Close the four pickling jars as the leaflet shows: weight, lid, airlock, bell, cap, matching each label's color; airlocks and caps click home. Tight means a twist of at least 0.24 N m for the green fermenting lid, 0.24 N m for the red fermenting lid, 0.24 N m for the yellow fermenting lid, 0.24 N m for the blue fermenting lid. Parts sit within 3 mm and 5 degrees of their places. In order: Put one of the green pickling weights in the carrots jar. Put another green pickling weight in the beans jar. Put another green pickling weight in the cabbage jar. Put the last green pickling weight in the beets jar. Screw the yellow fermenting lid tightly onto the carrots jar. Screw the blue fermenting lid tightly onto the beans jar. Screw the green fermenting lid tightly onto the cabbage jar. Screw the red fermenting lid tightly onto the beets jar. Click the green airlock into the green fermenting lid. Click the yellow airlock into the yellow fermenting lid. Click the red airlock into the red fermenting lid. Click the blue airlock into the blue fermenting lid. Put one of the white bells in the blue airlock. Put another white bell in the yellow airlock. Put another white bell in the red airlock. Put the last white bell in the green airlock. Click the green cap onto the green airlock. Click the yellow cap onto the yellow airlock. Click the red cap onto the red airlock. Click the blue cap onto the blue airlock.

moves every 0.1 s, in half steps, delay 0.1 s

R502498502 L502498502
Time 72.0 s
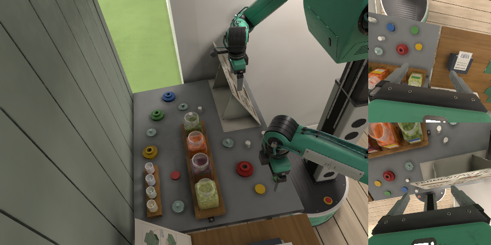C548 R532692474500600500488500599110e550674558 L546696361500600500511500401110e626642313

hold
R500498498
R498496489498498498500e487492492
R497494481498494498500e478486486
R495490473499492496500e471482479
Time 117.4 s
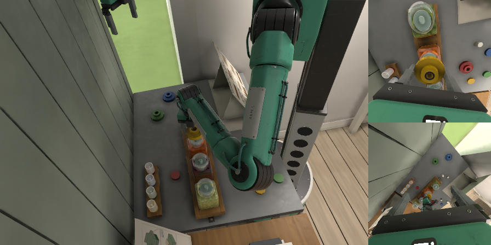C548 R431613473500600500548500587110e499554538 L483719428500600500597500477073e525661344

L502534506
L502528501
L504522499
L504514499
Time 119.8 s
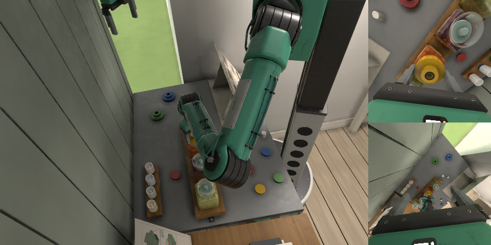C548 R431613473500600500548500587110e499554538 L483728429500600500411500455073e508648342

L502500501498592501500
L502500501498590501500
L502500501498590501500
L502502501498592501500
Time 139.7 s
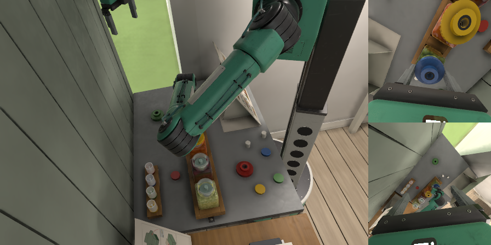C548 R431613473500600500548500587110e499554538 L479727458500600501404500472073e475644369

L503500503499590502500
L503500503501592502500
L503500503501592502500
L503500503501590502500
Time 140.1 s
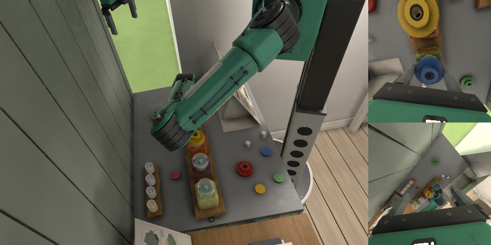C548 R431613473500600500548500587110e499554538 L479728458500600500408500539073e472639371

L503502503501590502500
L503500503501592502500
L505500503501592502500
L505500503501592502500
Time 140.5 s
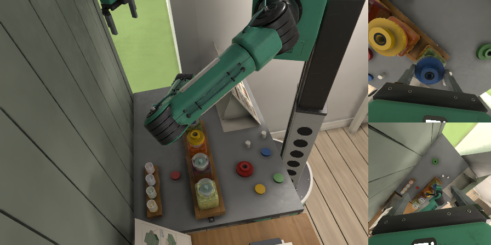C548 R431613473500600500548500587110e499554538 L479728458500600500454500589073e468634374

L505500503501592502500
L503500503500590500500
L505500503500590500500
L505500503500592500500
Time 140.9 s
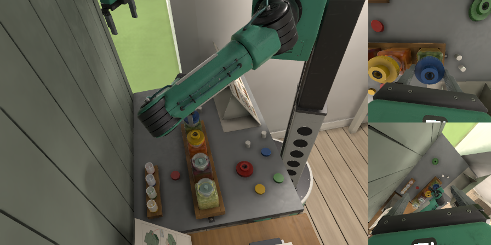C548 R431613473500600500548500587110e499554538 L479728458500600500513500599073e465631377

L505500503500592500500
L505500503500590500500
L505502503500590500500
L505500503500592500500
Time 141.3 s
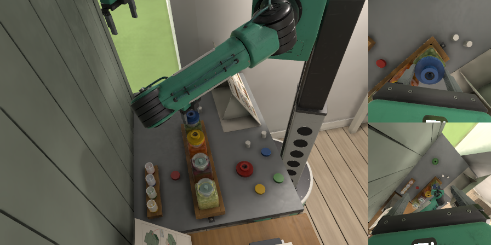C548 R431613473500600500548500587110e499554538 L479728458500600500574500568073e461625381

L505500503500592500500
L503502503500588500500
L503502503500560500500
L503500503500524500500
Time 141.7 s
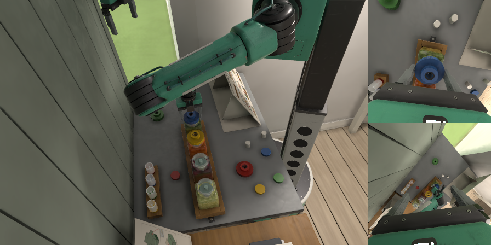C548 R431613473500600500548500587110e499554538 L479728458500600500600500500073e457617387

hold
hold
L502498501500500500500
hold
hold
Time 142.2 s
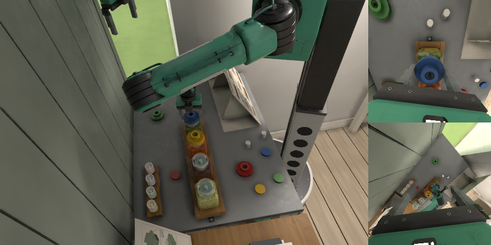C548 R431613473500600500548500587110e499554538 L479728458500600500600500494073e457617387

hold
L502498501500500500515
hold
hold
hold
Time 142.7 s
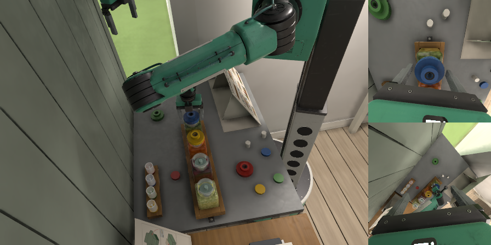C548 R431613473500600500548500587110e499554538 L479728458500600500600500494088e457617387

hold
L502500501500474500500
L503500503500434500500
L504500501500410500500
L504500501500406500500
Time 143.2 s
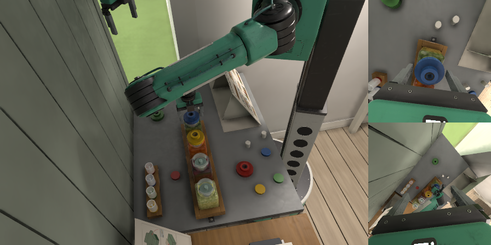C548 R431613473500600500548500587110e499554538 L479728458500600500594500535088e460622383

L502500501500406500500
L502500501501404502500
L502498499501404502500
L504498501500406500500
